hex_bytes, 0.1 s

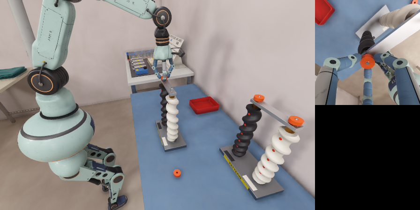R 13 281 670, -1 100 -1, -84 -1 -54, 29, tips 0 -23 146, 19 12 147, -18 12 147. Base. Camera 619, -4 56 83, 100 7 0

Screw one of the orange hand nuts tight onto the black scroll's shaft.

7FF7F97FD7F87EC55BBE7800800800800800800800800800800800800
